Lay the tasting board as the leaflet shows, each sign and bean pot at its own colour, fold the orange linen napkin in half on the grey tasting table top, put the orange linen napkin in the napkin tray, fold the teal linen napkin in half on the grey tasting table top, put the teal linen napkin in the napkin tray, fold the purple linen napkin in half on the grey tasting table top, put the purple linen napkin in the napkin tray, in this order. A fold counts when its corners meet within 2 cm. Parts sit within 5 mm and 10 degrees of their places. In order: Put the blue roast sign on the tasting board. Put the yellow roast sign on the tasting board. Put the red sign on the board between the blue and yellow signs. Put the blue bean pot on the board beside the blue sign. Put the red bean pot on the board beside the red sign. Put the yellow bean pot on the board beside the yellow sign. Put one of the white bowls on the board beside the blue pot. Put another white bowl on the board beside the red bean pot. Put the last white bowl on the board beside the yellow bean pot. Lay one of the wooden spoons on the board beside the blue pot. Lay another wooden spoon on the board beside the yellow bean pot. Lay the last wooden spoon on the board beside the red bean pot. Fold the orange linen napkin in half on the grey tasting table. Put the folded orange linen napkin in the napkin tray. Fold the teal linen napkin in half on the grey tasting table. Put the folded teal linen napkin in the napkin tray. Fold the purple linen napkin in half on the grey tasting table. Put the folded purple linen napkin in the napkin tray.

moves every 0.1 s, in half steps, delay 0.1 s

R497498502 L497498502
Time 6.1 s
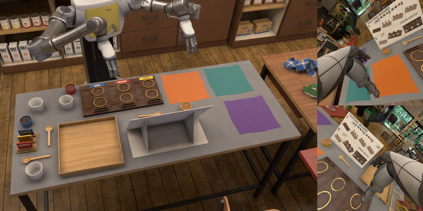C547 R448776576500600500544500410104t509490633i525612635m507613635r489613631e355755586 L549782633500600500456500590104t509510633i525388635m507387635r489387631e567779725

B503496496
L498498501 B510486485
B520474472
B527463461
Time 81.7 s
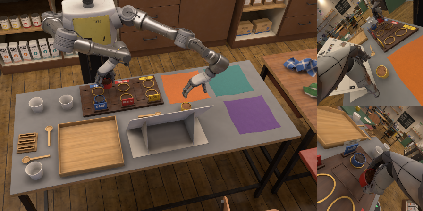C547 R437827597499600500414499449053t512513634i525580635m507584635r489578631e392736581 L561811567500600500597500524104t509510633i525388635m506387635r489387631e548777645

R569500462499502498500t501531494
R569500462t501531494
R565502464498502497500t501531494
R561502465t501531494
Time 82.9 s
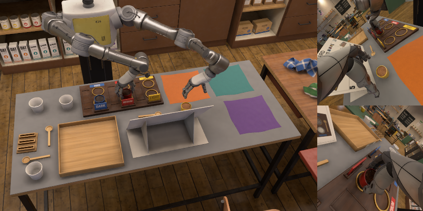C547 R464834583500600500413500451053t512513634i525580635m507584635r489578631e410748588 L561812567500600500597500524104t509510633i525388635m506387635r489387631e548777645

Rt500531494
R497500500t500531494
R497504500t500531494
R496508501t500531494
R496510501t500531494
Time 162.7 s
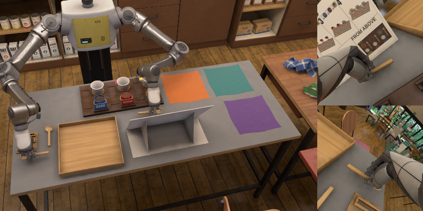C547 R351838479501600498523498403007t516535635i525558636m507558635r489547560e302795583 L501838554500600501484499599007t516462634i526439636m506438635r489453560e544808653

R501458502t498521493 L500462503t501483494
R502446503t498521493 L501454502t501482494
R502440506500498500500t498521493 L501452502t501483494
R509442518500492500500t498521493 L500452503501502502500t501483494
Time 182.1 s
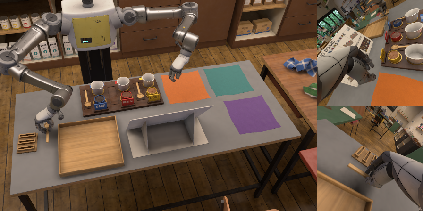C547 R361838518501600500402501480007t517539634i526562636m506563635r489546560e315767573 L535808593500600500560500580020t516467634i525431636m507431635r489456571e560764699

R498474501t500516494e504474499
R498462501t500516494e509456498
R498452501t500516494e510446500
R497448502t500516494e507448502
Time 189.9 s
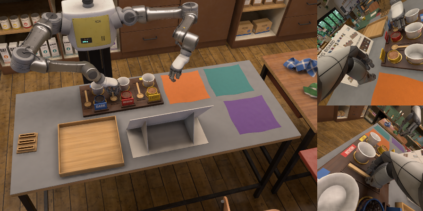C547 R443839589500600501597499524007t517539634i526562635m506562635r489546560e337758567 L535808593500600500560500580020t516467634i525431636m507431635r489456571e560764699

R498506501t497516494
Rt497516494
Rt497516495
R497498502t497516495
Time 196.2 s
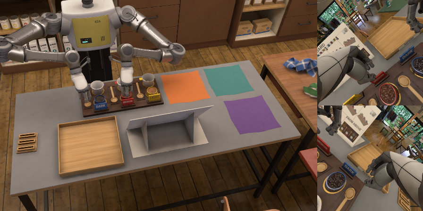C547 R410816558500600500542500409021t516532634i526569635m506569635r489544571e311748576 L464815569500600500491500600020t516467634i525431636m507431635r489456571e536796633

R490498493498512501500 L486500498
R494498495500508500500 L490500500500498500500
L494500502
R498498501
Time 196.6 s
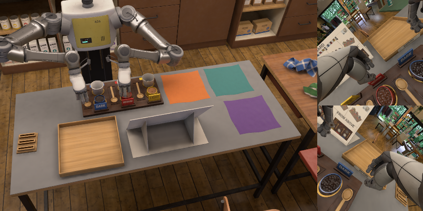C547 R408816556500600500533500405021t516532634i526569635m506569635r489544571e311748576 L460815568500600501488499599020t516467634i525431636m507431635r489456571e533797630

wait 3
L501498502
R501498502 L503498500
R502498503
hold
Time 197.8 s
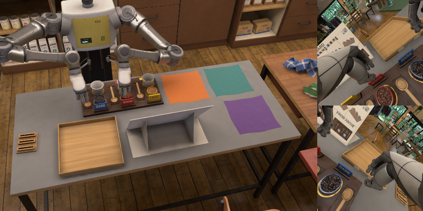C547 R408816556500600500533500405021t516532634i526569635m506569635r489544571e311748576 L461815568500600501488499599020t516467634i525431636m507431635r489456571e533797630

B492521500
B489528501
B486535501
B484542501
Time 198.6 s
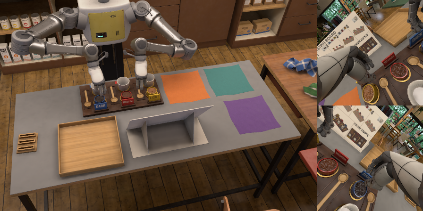C547 R433816573500600500533500406021t516532634i526569635m506569635r489544571e336748593 L486815585500600501488499599020t516467634i525431636m507431635r489456571e558797648

L501498504 B475564501
R501498502 B474566501
B473568501
B474569501
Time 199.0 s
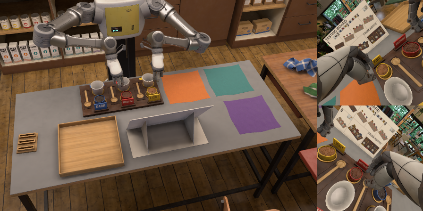C547 R454816588500600500533500406021t516532634i526569635m506569635r489544571e360748610 L506815600500600501487499599020t516467634i525431636m507431635r489456571e581797665

B474568501
B474567501
B474565501
B476562501
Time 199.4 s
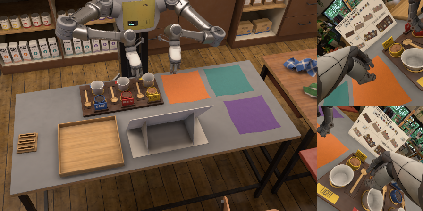C547 R483816608500600500533500406021t516532634i526569635m506569635r489544571e385748628 L535816621500600501487499599020t516467634i525431636m507431635r489456571e607797683

B477558501
B479554501
B481549501
B483544501
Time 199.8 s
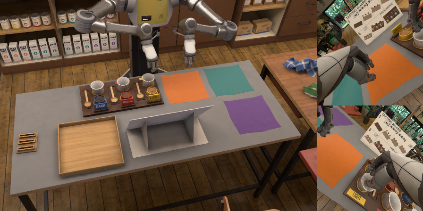C547 R505816624500600500534500406021t516532634i526569635m506569635r489544571e408748643 L557815637500600500487499599020t516467634i525431636m507431635r489456571e628797699

B485537500
B488530500
B491524501
B494517501
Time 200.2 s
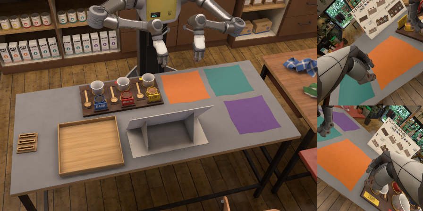C547 R519816635500600500534500406021t516532634i526569635m506569635r489544571e422748653 L572815647500600500487500599020t516467634i525431636m507431635r489456571e643797710

B497509500
hold
hold
hold
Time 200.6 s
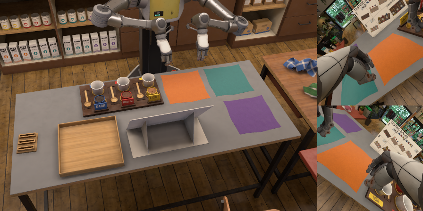C547 R524816637500600500534500406021t516532634i526569635m506569635r489544571e426748656 L576816650500600501487499599020t516467634i525431636m507431635r489456571e647797713

hold
hold
hold
hold
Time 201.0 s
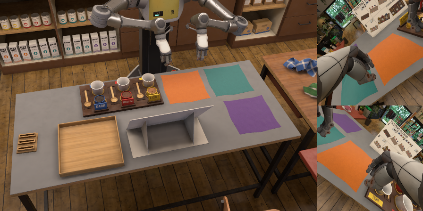C547 R523816637500600500534500406021t516532634i526569635m506569635r489544571e426748656 L576815650500600501487499599020t516467634i525431636m507431635r489456571e647797713

hold
R498506501t499496500i500504500m500504500 L498506501t499503500i500497500m500497500
R500516503t499493500i500507500m500507500 L498516501t499507500i500493500m500494500
R500530500 L500530500m500494500
R500540500 L502540499
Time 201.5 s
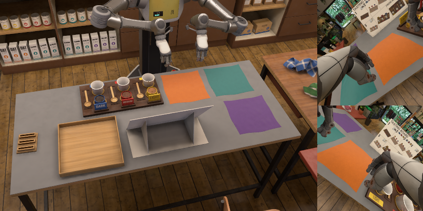C547 R523817637500600500534500406028t515528634i526573635m506573635r489544571e426750656 L576817650500600501487499599026t515471634i525428636m507428635r489456571e647798713

R500552500501502502500 L500552497500502500500
R497560500 L499560498
R497564500502502499500e502544493 L499564498
R497564500e504544495 L499564498500502500500
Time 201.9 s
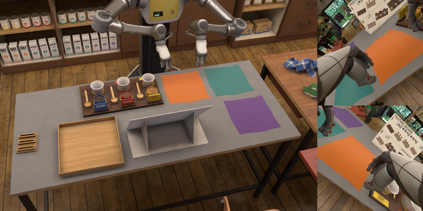C547 R523828637499600501533501406034t514525634i526576635m506576635r489544571e427758654 L576828649500600501487499599034t514474634i526424636m507424635r489456571e646804716

R500556500e506542495 L499558498
R500546500500500500500e504536495 L499546498
R498532501e502526496 L500534500500500500500
R498522501 L501522502
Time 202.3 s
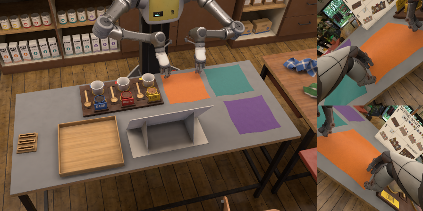C547 R523841636500600502533502405034t514525634i526576635m506576635r489544571e428766653 L576840648500600502488498599034t514474634i526424636m507424635r489456571e646811720

R498516501500502500500 L500516503
R501512502 L498512501
R500510503 L498510501
R500510503 L500510503
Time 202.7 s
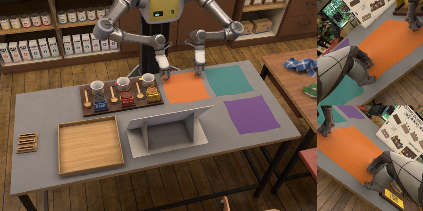C547 R523845636500600502532502405034t514525634i526576635m506576635r489544571e429769653 L575845648500600502488498599034t514474634i526424636m507424635r489456571e645813721

hold
R500502503
hold
hold
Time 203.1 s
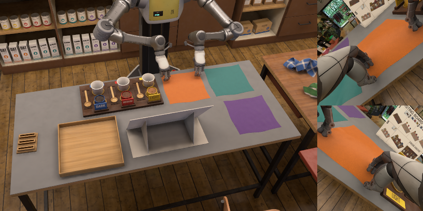C547 R523846636500600501532501405034t514525634i526576635m506576635r489544571e429770653 L575846648500600501488499599034t514474634i525424636m507424635r489456571e645814722

Rt501504500i500497500m500497500 Lt501495500i500504500m500504500
Rt501505500i500496500m500496500 Lt501494500i500505500m500505500
Rt501505500i500496500m500496500 L501502502t501494500i500506500m500505500
Rt501504500i500495500m500496500 Lt501495500i500507500m500505500
Rt501504500i500495500m500496500 Lt501496500i500503499m500505500
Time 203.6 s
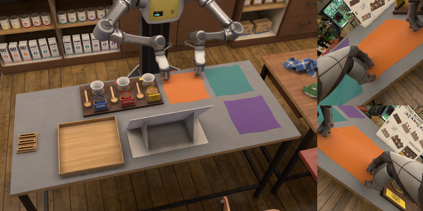C547 R523846636500600501532501405026t515530634i526574636m506572635r489544571e429770653 L576846648500600501488499599024t515468634i526426636m507430635r489456571e645814722

Ri500499499m500496500 Lt501496500m500505500
Rt500503500i500499499m500496500 Lt501496500m500505500
Rt500503500m500496500 Lt501496500i499502500m500505500
Rt500503500i499500500m500496500 Lt501496500i499501500m500505500
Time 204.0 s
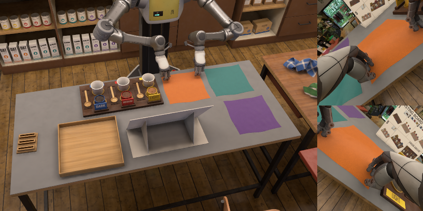C547 R523846636500600501532501405020t516534634i526575635m506567635r489544571e429770653 L576846648500600501488499599015t516463634i526426636m507436636r489456571e645814722

Rt501503500m500496500 Lt501496500m500506500
Rt501503500m500496500 L500502503t501496500m500506500
Rt501503500i500501500m500496500 Lt501496500m500506500
Rt501503500m500495500 Lt501496500m500506499
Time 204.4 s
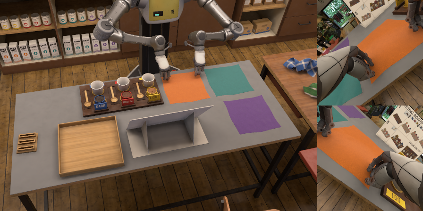C547 R523846636500600501532501405015t516538634i525576635m506562635r489544571e429770653 L576846648500600501488499599007t517458634i526425636m507443636r489456571e645814722

Rt501504500m500495500 Lt501496500m500505499
Rm501500500 Lt501496500
Rt501503500 Lt501495500
Rt501503500 Lt501494498i500504499m499505498
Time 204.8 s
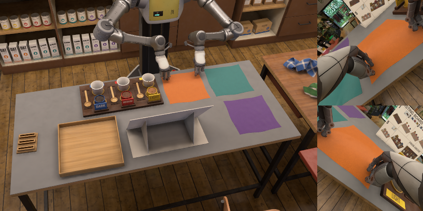C547 R523846636500600501532501405010t517541634i525576635m507560635r489544571e429770653 L576846648500600501488499599002t518455635i525426636m507446636r489456571e645814722

Rt501503500m500501500 Lt502483493i499510498m499510495r500500498
Rt501504500 Lt503474488i499514496m498515492r500500497
Lt503474487i499512496m498516491r500500497
Rt501505500 Lt502478489r500500497
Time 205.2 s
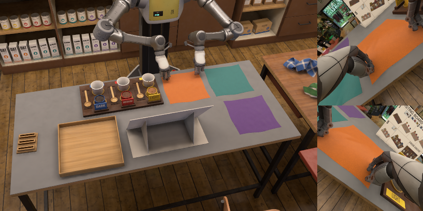C547 R523846636500600501532501405010t517543635i525577635m507561635r489544571e429770653 L576846648500600501488499599000t519445632i525435634m507449635r489456569e645814722

Rt501506500 Lt501482490r500500497
Rt501507498i500498500m499497499 Lt501484491m500502499r500500497
Rt502517493i499492499m499492497r500500498 Lt501484491i498510497r500499497
Rt503527487i499487497m499487494r500500497 Lt501485492r500499497
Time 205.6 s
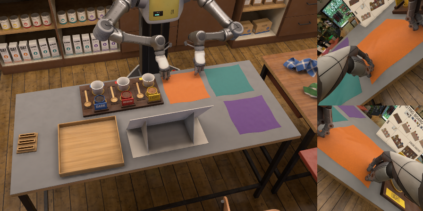C547 R523846636500600502532502405007t518545636i525576635m507561635r489544571e429770653 L576846648500600501488499599000t520441630i526433634m505460628r489456565e645814722

Rt499495501i500499500m500499501r500500501 Lt501485491r500499497
Ri501499501m500499503 Lt501485491
Ri501498501m501500503 Lt501485491r500499498
R500502503i500497500m501498501 Lt501485492
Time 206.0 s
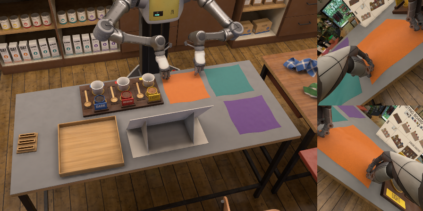C547 R523846636500600501532501405000t519553632i525571635m506552634r489544571e429770653 L576846648500600501488499599000t520441630i526433634m505460629r489455561e645814722

Rt499494502i500495500 Lt501485492r500499499
Ri500495500m500500501 Lt501485492
Rt499497501i500499500 Lt501485492
Rt500509497i499493498m499495498r500500498 Lt501485492
Rt502519492i498488496m499491495r500500497 Lt501485492
Rt502523488i498485495m498488492r500500497 Lt501485492
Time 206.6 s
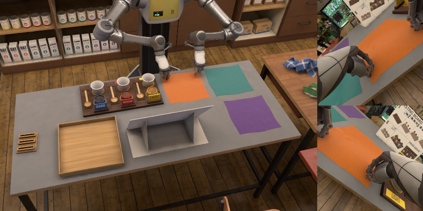C547 R523846636500600501532501405000t519551633i526570636m507549635r489544571e429770653 L576846648500600501488499599000t520441630i526433634m505460629r489454560e645814722

Rt501518490m500491494r500500497 Lt501485492
Rt501515492m500497498r500500497 Lt501485492
Rt501514492r500500497 Lt501485492
Rt501514492r500500497 Lt501485492
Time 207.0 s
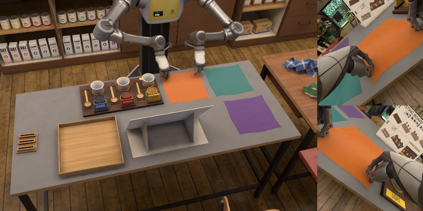C547 R523846636500600501532501405000t520559630i526568635m505540629r489544567e429770653 L576846648500600501488499599000t520441630i526433634m505460629r489454560e645814722

Rt501515492r500501497 Lt501485492
Rt501514492r500501497 Lt501485492
Rt501514492r500501497 Lt501485492
Rt501514492r500501498 Lt501485492
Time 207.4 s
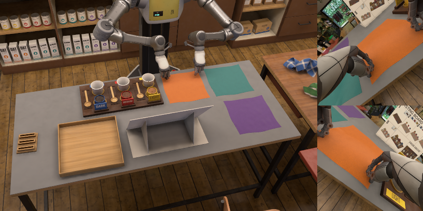C547 R523846636500600501532501405000t520559630i526568635m505540629r489545563e429770653 L576846648500600501488499599000t520441630i526433634m505460629r489454560e645814722

Rt501514492r500501499 Lt501485492
Rt501514492r500501499 Lt501485492
Rt501514492 Lt501485492
Rt501514492 Lt501485492
R501500504t501514492 Lt501485491
R501498504t501514492 L498494501t501485491
R500494503t501514492 L500490503t501485492
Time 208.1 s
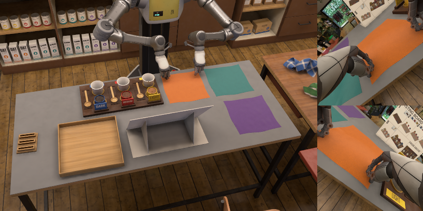C547 R523846636500600501532501405000t520559630i526568635m505540629r489546560e429770653 L576846648500600501488499599000t520441630i526433634m505460629r489454560e645814722

R500490503t501514492 L500490503t501485492
R500490503t501514492 L501492502t501485492
Rt501514492 Lt501485492
Rt501514492 Lt500488494i498509498m500496501r499499499
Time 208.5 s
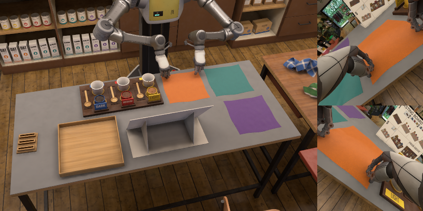C547 R523845636500600502532502405000t520559630i526567635m505540629r489546560e429769653 L576845648500600501488499599000t520441630i526432634m505460629r489454560e645813721

Rt500511494i498489496m500504500r499501499 Lt501497498i499504499m501493503r499499498
Rt501502498i499494498m501508502r499501498 Lt499506501i499500500m501490504r500499498
Rt500498500i499496499m500510504r500500499 Lt498509502i500498501m501489505r500500499
R500498500t497483503i500505500m501516505r501498504 L498498501t496520504i500492501m501480505r500502504
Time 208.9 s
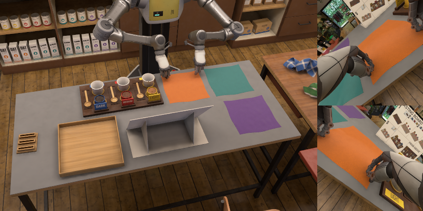C547 R523845636500600502532502405000t520558630i526567635m505543629r489547559e429769653 L576845648500600502488499599000t520443631i526432635m506454631r489453559e645813721

R502498499497500500500t495472504i501514501m501526505r500498508 L498498501498500501500t494532504i501487501m501471505r500502507
Rt494468503i501516501m501528503r500497511 L500498500497500500500t495529502i500488500m501470502r501503510
R501500502497500500500t496474501m501522502 L500498500497500500500t497521500m500482500r500500507
R501498502497500500500m500513501r500499505 L499498498497500500500t498510499r500501506
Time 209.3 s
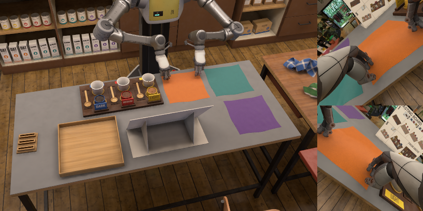C547 R523844636500600501532501405027t516532634i526580636m507570635r489544567e429769653 L576844648500600501488499599034t515472634i526419636m507424636r489456566e645813721

R502498499496500498500i499501500m500506500 L499498498497500500500
L497498500497500500500t500501500
R500498500497498500500t500500501i499499500 L498498501497500500500
R500498500497498500500 L500498500496500501500
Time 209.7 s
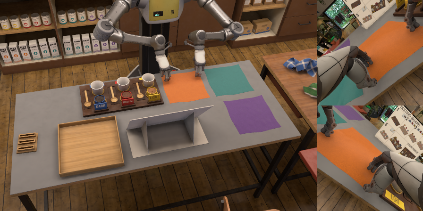C547 R523844635501600499532498405049t513518634i526584636m507583635r489543572e429770653 L575844647500600499488501599049t513482634i526417636m507417636r489457572e645813721

R502498499497500500500t500501500 L500498500
R502498499497500500500 L499498498497500500500
R503498500496500498500 L499498498497500500500
L497498500497500500500
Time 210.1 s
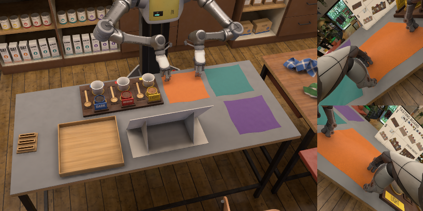C547 R524844634501600497532496405048t513519634i525583636m507583635r489543572e429771653 L575844646500600497488503599049t513482634i526417636m507417636r489457572e645814722

R500500500497500500500 L498498501497500500500
R500500500497500500500 L500498500497500500500
R500498500497500500500 L500498500497500500500
R500498500 L500498500497500500500
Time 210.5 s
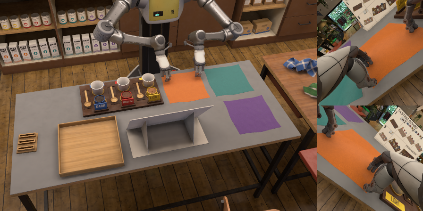C547 R524844634502600494532494406048t513519634i525583636m507583635r489543572e429772653 L575844646500600495488505599049t513482634i526417636m507417636r489457572e645814722

R500498500499500498500
hold
hold
hold
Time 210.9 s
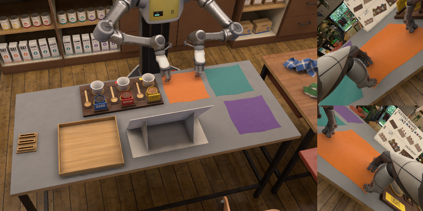C547 R524844634502600494532493406048t513519634i525583636m507583635r489543572e428772653 L575844646501600494488506599049t513482634i526417636m507417636r489457572e645815722

R501500502 L498502501
R501504502 L498504501
R500506503 L500506503
R500504503 L500504503
R500504503 L500504503
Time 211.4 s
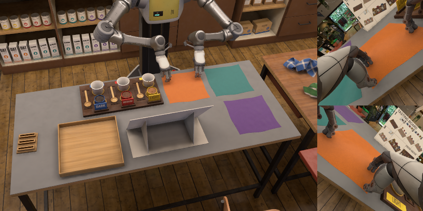C547 R524845634502600494532493406048t513519634i525583636m507583635r489543572e429773653 L575845646501600494488506599049t513482634i526417636m507417636r489457572e645815722

R498506501 L498504501
Re506498498 L500504500
Rt500499501
Rt500498501
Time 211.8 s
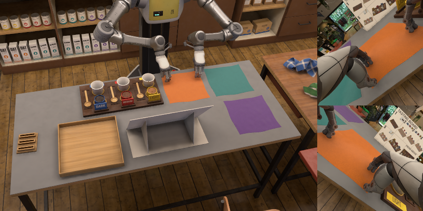C547 R524845634502600494532493406047t514520634i525583636m507583635r489543572e429772653 L575846646501600493488507599049t513482634i526417636m507417636r489457572e645815723

Lt500499501
hold
R500506500501500502500 L498506501501500502500
R500508500504500502500 L500506500504500502500t500499500
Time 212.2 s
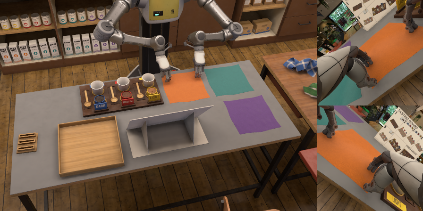C547 R524845634502600494533494406047t513520634i525583636m507583635r489543572e429772653 L575845646501600494488506599049t513482634i526417636m507417636r489457572e645815722

R500508500504500502500t500497500 L500508500506500501500
R500508500506500501500 L500508500506500501500
hold
hold
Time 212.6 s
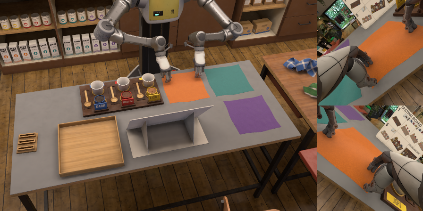C547 R524846634501600499533499406047t513519634i525582636m507583635r489543572e430771653 L575846646500600499489501599048t513481634i526417636m507417636r489457572e644814721

hold
Rt500502500i501496499m500497500 Lt501496500i500504500m500504500
Rt501506500i501492499m500493500 Lt501493500i500507500m500507500
Rt501509500i500490500m500491500 Lt502490500i500510500m500510500
Rt502511500i500494500m500490500 Lt502488500i500506500m500506500
